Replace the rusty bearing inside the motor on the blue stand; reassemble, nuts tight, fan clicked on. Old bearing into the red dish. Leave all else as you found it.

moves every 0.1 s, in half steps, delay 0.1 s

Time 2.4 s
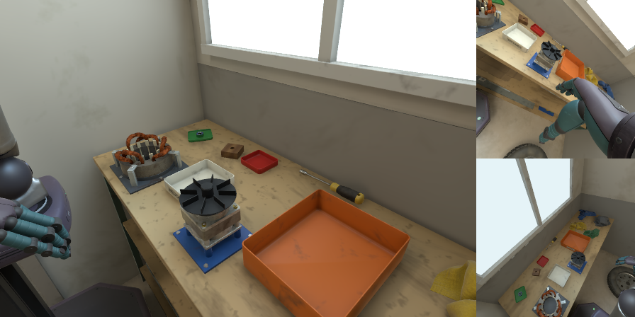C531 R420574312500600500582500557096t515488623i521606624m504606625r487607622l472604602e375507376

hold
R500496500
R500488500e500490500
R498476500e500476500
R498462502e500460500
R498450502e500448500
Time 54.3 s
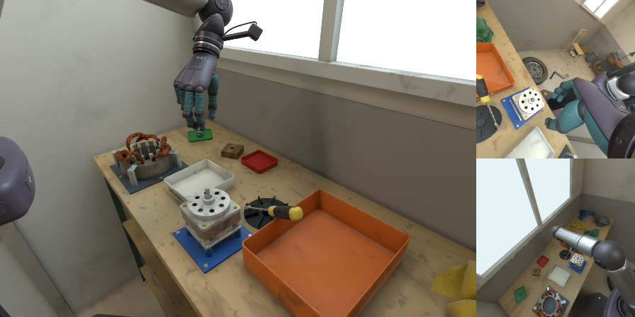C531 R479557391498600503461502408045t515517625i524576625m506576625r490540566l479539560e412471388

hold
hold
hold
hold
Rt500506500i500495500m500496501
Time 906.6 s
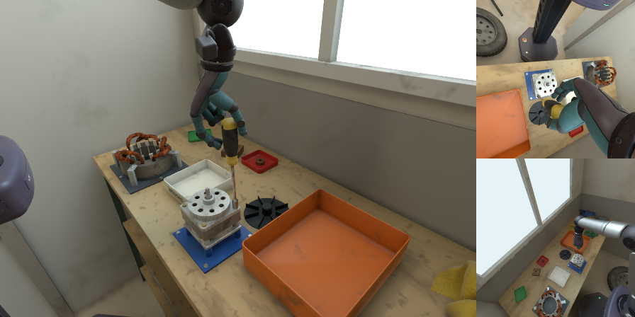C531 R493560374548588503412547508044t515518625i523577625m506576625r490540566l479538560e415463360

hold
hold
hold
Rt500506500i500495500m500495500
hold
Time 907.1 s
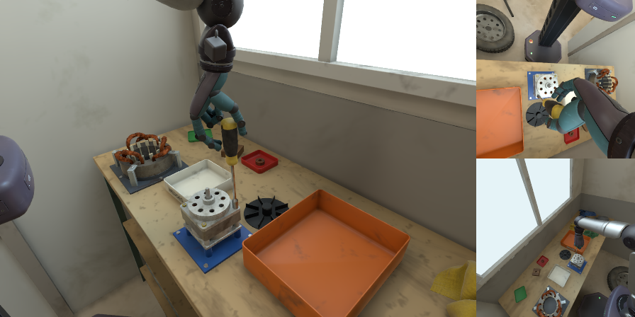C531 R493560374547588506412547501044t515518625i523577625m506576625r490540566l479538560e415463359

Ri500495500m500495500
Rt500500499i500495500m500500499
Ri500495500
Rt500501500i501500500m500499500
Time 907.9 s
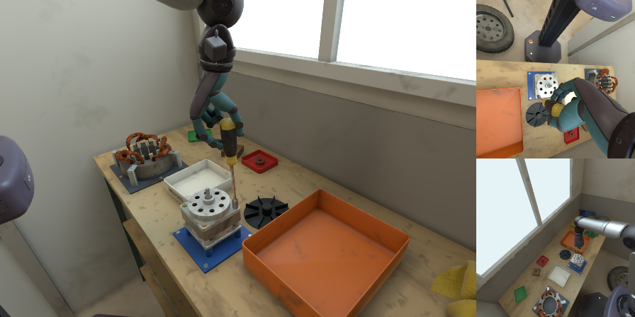C531 R493560374547588506412547501032t516525624i524570625m506574625r490540565l479539558e415463359

R500500500500504500500t501515496m499487496r500500497l501501497
R499500502500524500500
R498500504501554498500t501518495i498489497m500486495r500500497l500500498
R499500506499592497500t501521494i498488497m500485495l500500498
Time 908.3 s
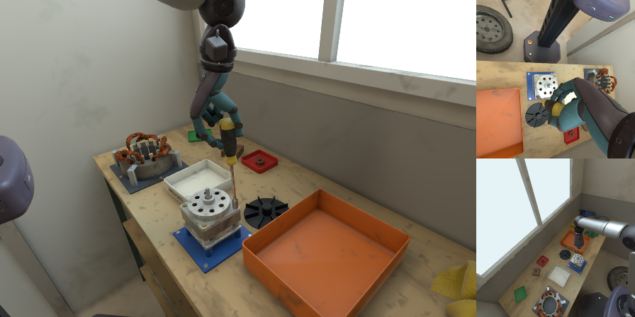C531 R493560374546589505411546503030t516526624i524570625m506573625r490540561l479540555e416464360

R502500510499624497500t501524492i498487496m500484494r500501497l500500498
R504500511499646497500r500501497l500501498
R507500510499658497500
R510500507499662497500t501523493r500501498
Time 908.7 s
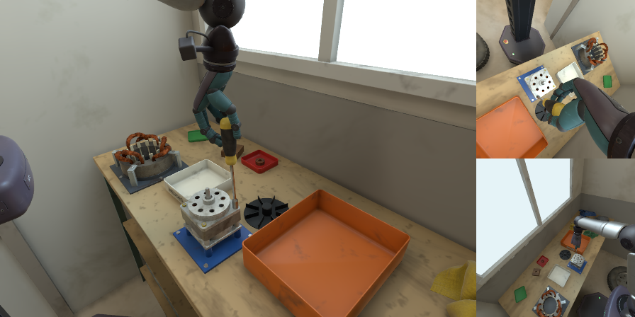C531 R493560375542589480426546548030t516527623i524569625m505573625r490541558l479540552e416464362

R511500505499662497500
R513500501499662497500m500483494r500501499l500501499
R512500499496664498500e490504550
R513500495496664498500e492508556
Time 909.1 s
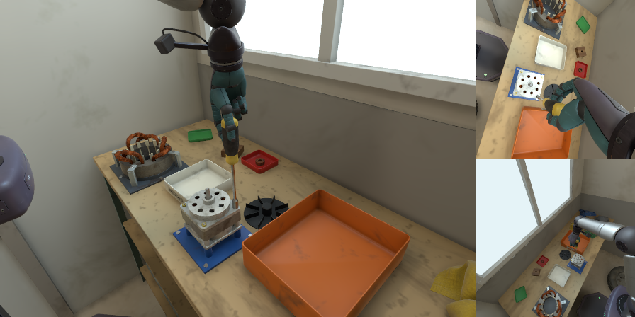C531 R493560376518589457477546586030t516527624i524569625m505574625r490542557l479541552e415464367

R511500494496664498500e492510560
R511500490498662499500e492514560
R508500486497662501500
R505500485497662501500
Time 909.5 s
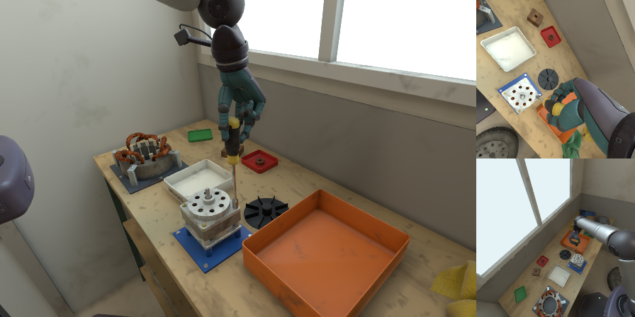C531 R494560375476589460556546569030t516527623i524569625m505573625r490542556l478542551e414465374

R503500484497664503500
R500500485497664503500
R496500485498664504500t500522493r499501499
R493500486499662502500e502534569
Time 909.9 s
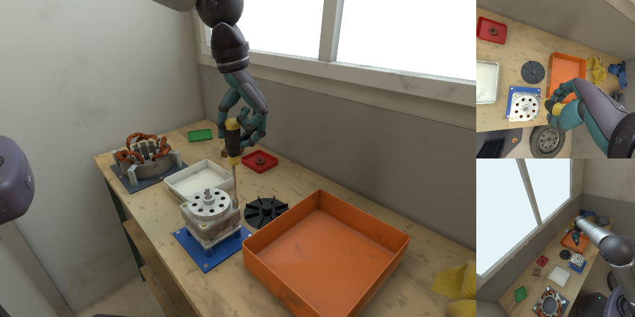C531 R495560375454588492589546503030t516527623i524569625m505573625r490542556l478542551e413468383

R491500487499662502500
R488500488499662502500
R487500490501664503500
R486500492501664503500
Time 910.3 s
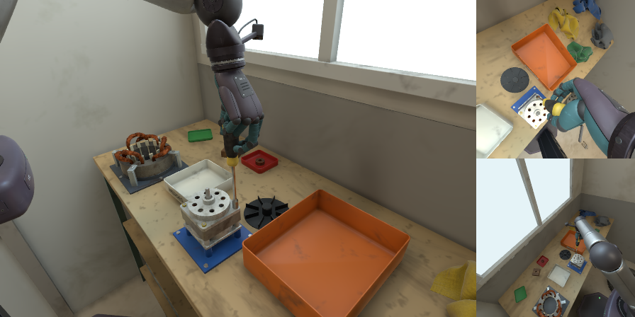C531 R494560374464589529562546436030t515527623i524569625m505574625r490543556l478542551e412472393

R485500495503664503500e508542545
R485500500504662502500e507542543
R484498501504662502500
R485498504502662501500
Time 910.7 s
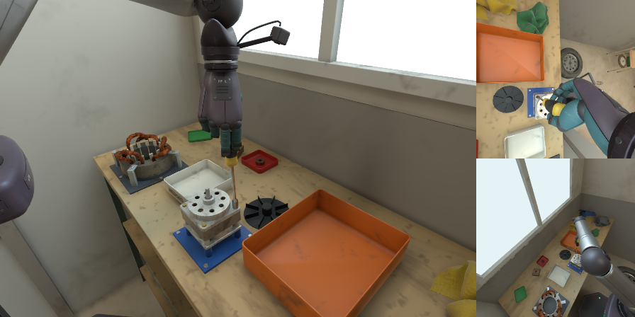C531 R494560374498589546493546412030t515527623i524569625m505574625r489543556l478542551e412478400

R486500507503660499500
R490500508503642499500
R492500507503616499500
R496500505503578499500
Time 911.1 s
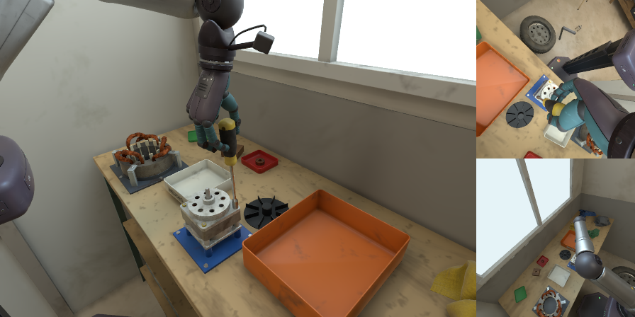C531 R493560374532589533430546445030t515527623i524569625m505574625r489543556l478542551e413483405

Rm501482493
hold
hold
hold
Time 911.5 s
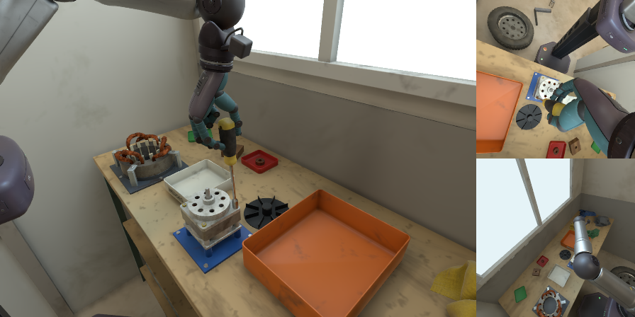C531 R493560374541589521416546471030t515527623i524569625m506574625r489543556l478542551e414485406

hold
R501498498502500496500
Rt500516496i498490498m500486495e500504504
Rt500506499i499497500m500495499
Rt500499500i500501500m500501500
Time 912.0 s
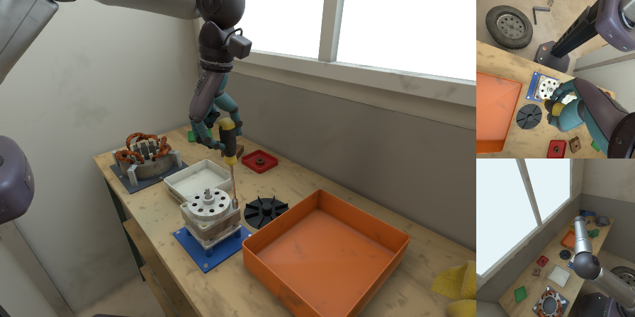C531 R493560374541589521416546472030t515527624i524570625m506574625r489543556l478542551e414485406

Rt500497500i500503500m500503500
R499500497t500496500i500504500m500505500
Ri500503500
Rm500502500
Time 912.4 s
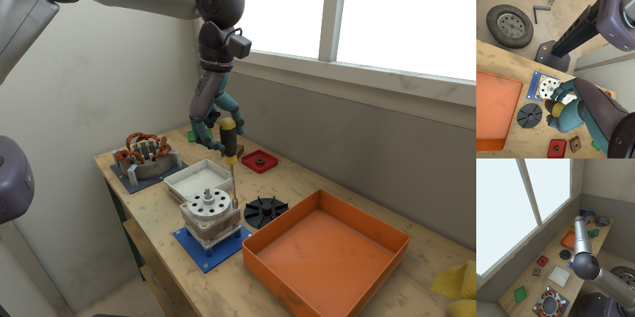C531 R493560374542588521416547472038t514523624i524573625m506578625r489543556l478542551e414485407

Rt500496500i500501500m500498500r500498504l500499504
R499498497500496500500i500501500r500499504l500499503
R500494496498476504500t501496501i500502500r500498507l501498506
R502490495495448506500l500500503
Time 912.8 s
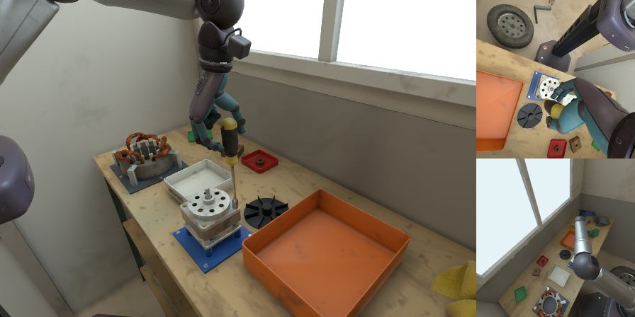C531 R493560374542588522416547471042t514519624i524575625m506577625r490542559l478541554e414485407

R505486494494408508500r500500504l500500503
R508486493491378509500r500500502l500500502
R510486493490356508500r500500502e489480491
R509490495487346505500e481476494
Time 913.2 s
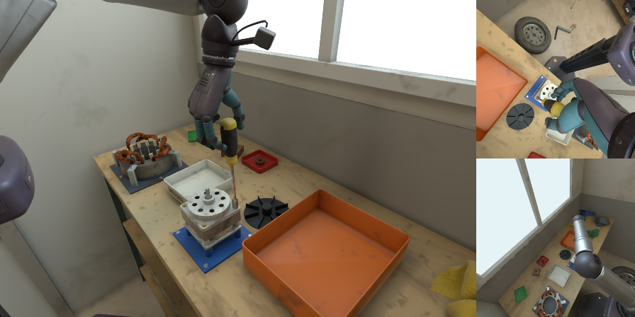C531 R493559374526590534436542436044t515517625i524576625m506576625r490541564l478540558e414483405

R509492500486342502500r500500502l501500501
R508496501485342500500
R507496503486342498500
R506498505486340496500l500499501
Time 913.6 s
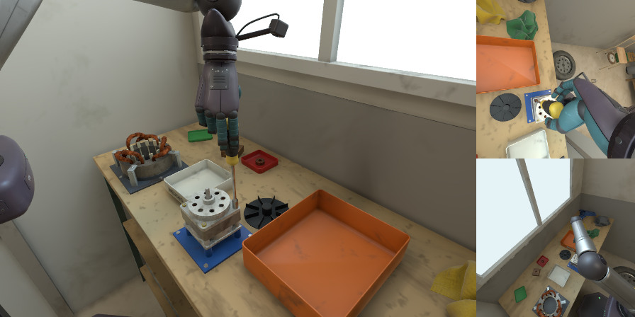C531 R494558374494593536503536407044t515517625i524576625m506576625r490541566l479540559e410479403

R504498506488340492500
R501498507490340489500
R499498506493340486500
R499498506496342485500
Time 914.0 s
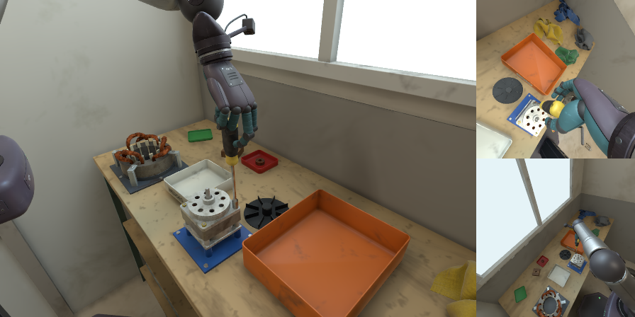C531 R494558374474595517573530438044t515517625i524576625m506576625r490541566l478539560e404469396

R498498505499346484500l501500500
R496496505500350485500e499456377
R495494502503352484500
R495494502505354485500
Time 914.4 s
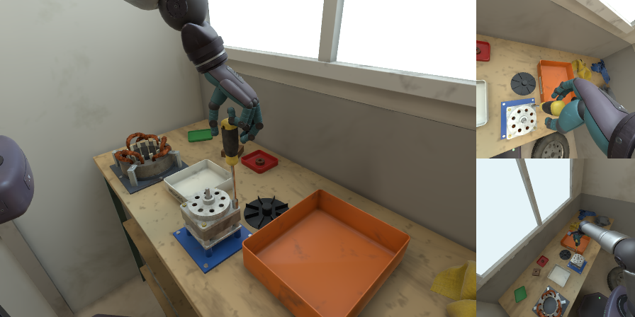C531 R494558375475597497597525501044t515517625i524576625m506576625r490541566l479539560e402460378

R496496500508352486500
R496496500511348490500
R496496500515344491500
R495496498518342495500
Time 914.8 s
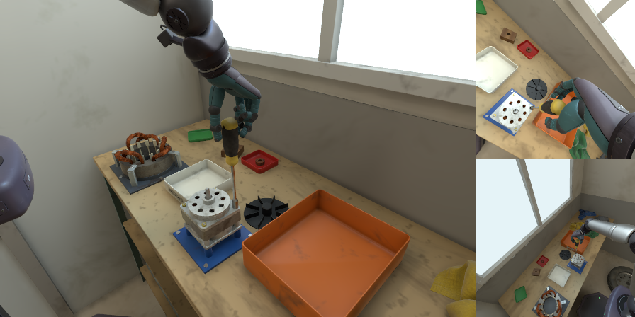C531 R493558375490598484563518575044t515517625i524576625m506576625r490541566l479539560e406458363

R495496498518340499500e591554449
R495498496518340504500
R496500494516340507500
R496504494516340509500
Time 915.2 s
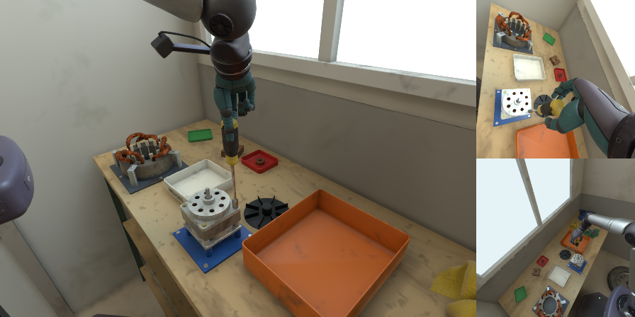C531 R494558375503599489487511598044t515517625i524576625m506576625r490541566l479539560e418465354

R497506492512354512500
R496508494511374514500
R495508496508410512500
R497504497505446509500
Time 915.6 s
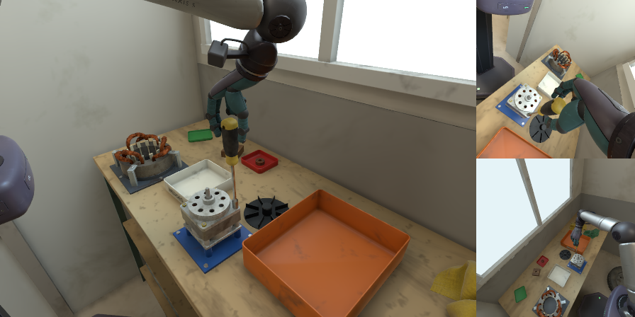C531 R494559375503600498423503563044t515517625i524576625m506576625r490541566l479539560e432477352

hold
R496500498
R496500500
hold
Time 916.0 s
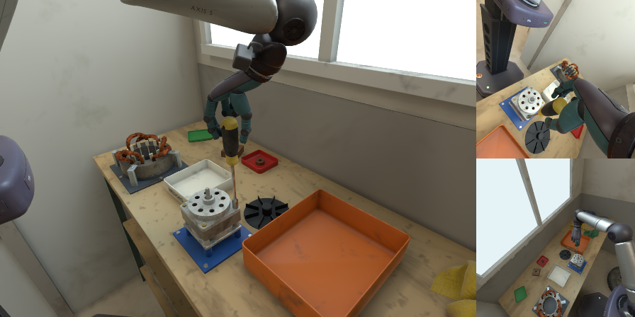C531 R494559374500600500413500550044t515517625i524576625m506576625r490541566l479539560e436482353

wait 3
R497498501
hold
hold
Rt500506500i500495500m500495500
hold
Rt500506500i500495500m500495500
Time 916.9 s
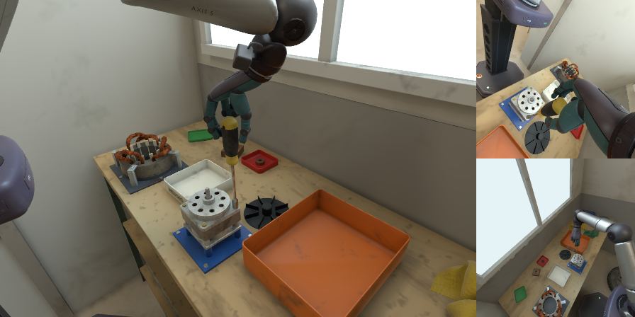C531 R494559375500600500413500550039t515520625i524574625m506574625r490541566l479539560e436482353

Rt500505500i500495500m500495500
Rt500505500i500495500m500495500
Rt500505500i500495500m500495500
Rt500502499i499500500m500499499
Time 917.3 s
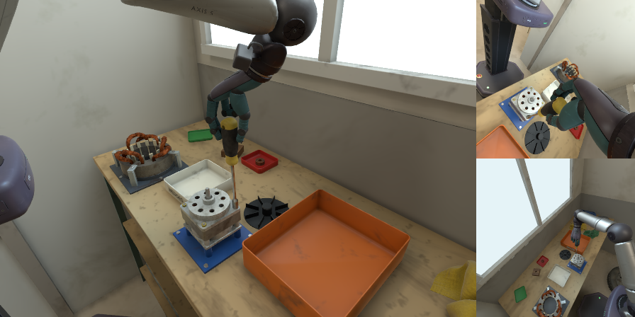C531 R494559375500600500413500550030t515525625i524569625m506569626r490541566l479539560e436482353

Rt501517495i499494498m500493497r500500498l500500499
Rt503530489i498487496m499487494r500500497l500500497
Rt504537485i498482494m499483493l501500497
Rm499482493r500500497
